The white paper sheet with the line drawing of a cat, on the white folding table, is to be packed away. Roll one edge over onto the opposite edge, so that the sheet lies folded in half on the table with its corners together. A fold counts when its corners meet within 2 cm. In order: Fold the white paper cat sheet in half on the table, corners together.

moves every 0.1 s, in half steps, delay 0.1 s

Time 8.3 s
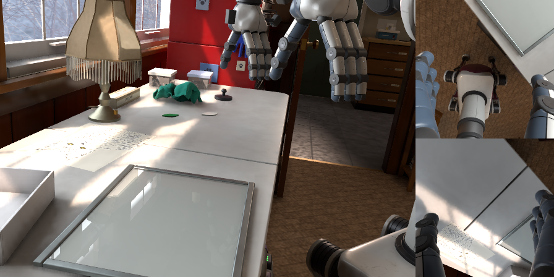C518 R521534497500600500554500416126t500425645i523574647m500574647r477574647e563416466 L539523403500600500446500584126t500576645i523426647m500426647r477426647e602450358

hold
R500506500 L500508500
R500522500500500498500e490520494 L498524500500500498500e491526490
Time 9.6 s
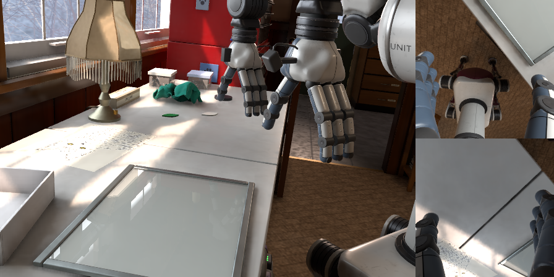C518 R521555497501600501554500416126t500425645i523574647m500574647r477574647e553433461 L538545403501600501446500584126t500576645i523426647m500426647r477426647e593471347

R500498500498500502500e506504496 L502494502e500498500
Re500498502
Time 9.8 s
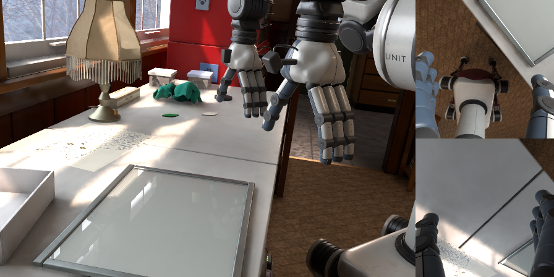C518 R521555497500600500554500416126t500425645i523574647m500574647r477574647e554436459 L538545403500600500446500584126t500576645i523426647m500426647r477426647e592473346

hold
hold
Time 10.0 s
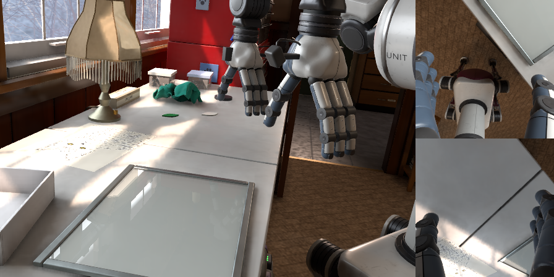C518 R521555498500600499554500416126t500425645i523574647m500574647r477574647e554435459 L539544403500600500446500584126t500576645i523426647m500426647r477426647e593472346

L498504498500500500500
Lt500491504i500505502m500505502r500505502
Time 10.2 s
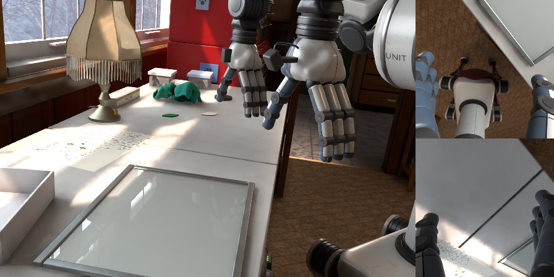C518 R521556497500600500554500416126t500425645i523574647m500574647r477574647e554436459 L538545403500600500446500584126t500576645i523426647m500426647r477426647e592472346

L500500500t500459511i500523508m500523508r500523508
Lt500426506i500546510m500546510r500546510
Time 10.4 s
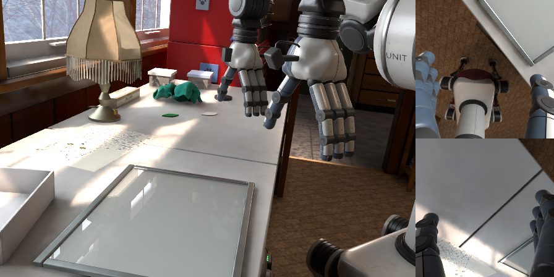C518 R521555497500600500554500416126t500425645i523574647m500574647r477574647e554436459 L539544403500600500446500584125t500571647i523429648m500429648r477429648e592472346

Lt500404487i500558506m500558506r500558506
Lt500420477i500540502m500540502r500540502
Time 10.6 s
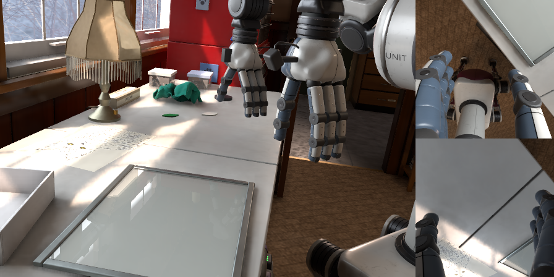C518 R521556497500600500554500416126t500425645i523574647m500574647r477574647e554436459 L538545403500600500446500584056t500530656i523456656m500456656r477456656e592472346

Lt500449478
Lt500474484i500508499r500508499
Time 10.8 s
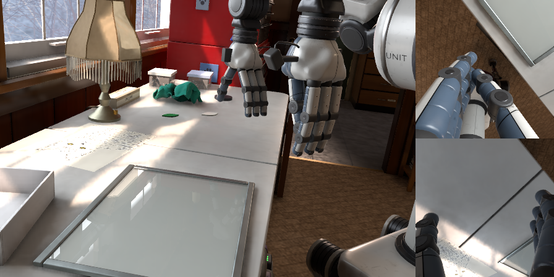C518 R521555497500600500554500416126t500425645i523574647m500574647r477574647e554436459 L539544403500600500446500584000t500486646i523483657m500475657r477483657e592472346

R500500500 Lt500482487i500506499m500513499r500506499
Lt500485489
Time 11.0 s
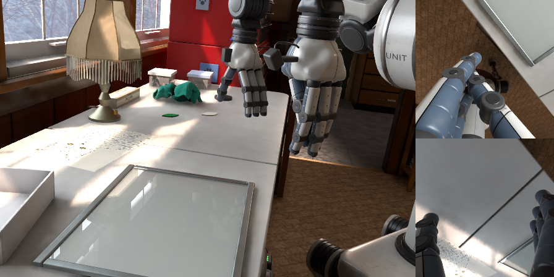C518 R521555497500600500554500416126t500425645i523574647m500574647r477574647e554436459 L538544403500600500446500584000t500481644i523487656m500470658r477487656e592472346

R490500498500494500500 L490512500502508506500t500486489m500515499
R476502493500486500500 L476530497503520512500t500485488m500514499
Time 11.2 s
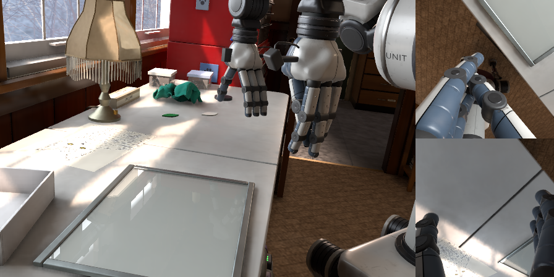C518 R521555497500600500554500416126t500425645i523574647m500574647r477574647e554436459 L538544403499600500446500584000t500480644i523490655m500469658r477490655e592472346

R457502486500474500500 L464552494505534522500i500501500r500501500
R441502481500462500500 L460564492504548534500t500485487m500513499
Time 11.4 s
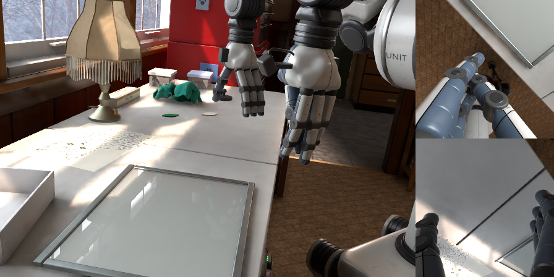C518 R518556496500600500560500420126t500425645i523574647m500574647r477574647e553436459 L535549403494600502454496589000t500480643i523490655m500469658r477490655e592474345

R431502477500454500500 L470562493504558540500t500486487
R429502476500454500500 L488554497502560542500m500513500
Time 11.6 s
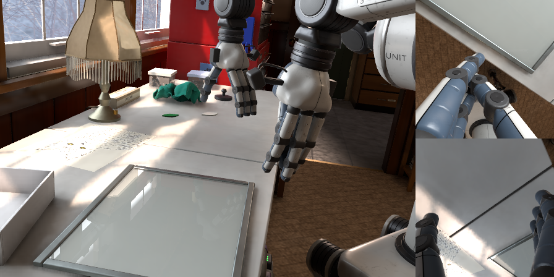C518 R511556494500600500571500430126t500425645i523574647m500574647r477574647e551438459 L531556402482598505473490596000t500480642i523491655m500468658r477491655e593479342

R429502476500454500500 L506544500498560542500t500484484
R429502476500454502500e472522497 L522534505496560544500t500485486m500513500
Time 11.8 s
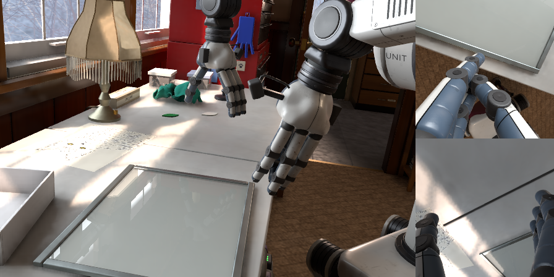C518 R504556492501600500582499443126t500425645i523574647m500574647r477574647e548440459 L529561402469594511496487599000t500479641i523491655m500468658r477491655e595483338

R429502476500454502500e472526491 L536528510494560544500t500485485
R429500476500454502500e470524499 L547522514492560542500t500486486m500513500e548536452
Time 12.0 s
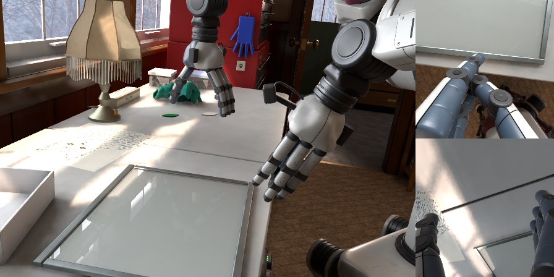C518 R496556489501600500591500458126t500425645i523574647m500574647r477574647e545442458 L532564403458589517520491598000t500479641i523491655m500466658r477491655e599486333

R429502476500454502500e470526499 L555518521490558542500t500486487m500512500
R431504477500454500500e470532493 L561518525490556544500t500485486m500511500
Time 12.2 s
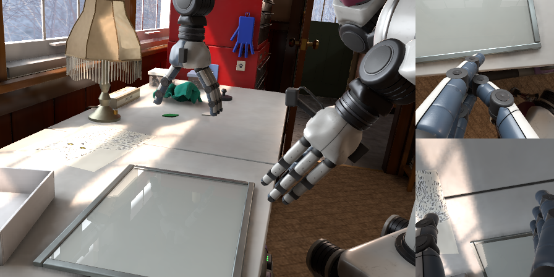C518 R488556487501600500596500474126t500425645i523574647m500574647r477574647e542445458 L537566405449583524541499591000t500480641i523491655m500467658r477491655e604489328

R435506477500454500500e470530499 L567516529488556543500t500487488m500510500
R439510479498454502500 L570516533486556545500m500510500
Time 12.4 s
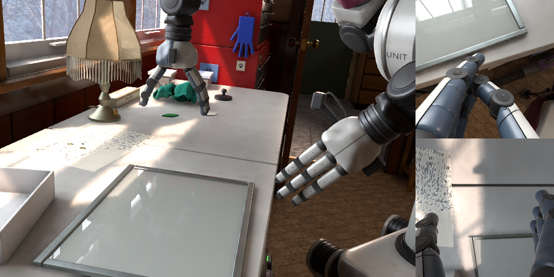C518 R481557484501600501600499491126t500425645i523574647m500574647r477574647e538448457 L544568408442575532558510581000t500480640i523491655m500467658r477491655e609494324

R443512481498454502500 L570516541486554547500t500487488m500509500
R445516481500456502500e470534501 L572520548486554547500t500488489e527544485
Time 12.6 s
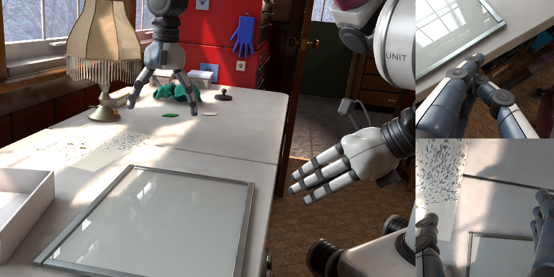C518 R475558482501600500600499508126t500425645i523574647m500574647r477574647e535451458 L551569412438567540570525567000t500480640i523491655m500467658r477491655e614500320

R447518479500456502500e470540495 L566528551484552547500m500509499e535580490
R447518479500454502500 L557534557484552547500m500508499e534600494
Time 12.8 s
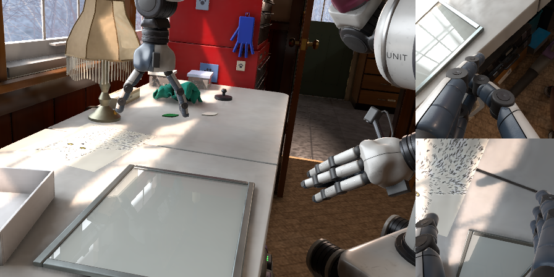C518 R469559480501600501597499524126t500425645i523574647m500574647r477574647e531455458 L558571417436558549576541550000t500480640i523491655m500467658r477491655e617506318

R449518479500454500500 L543548564484550549500t500488490m500509498e520602509
R449518481500454500500 L524560573483550551500m500507498e499596526
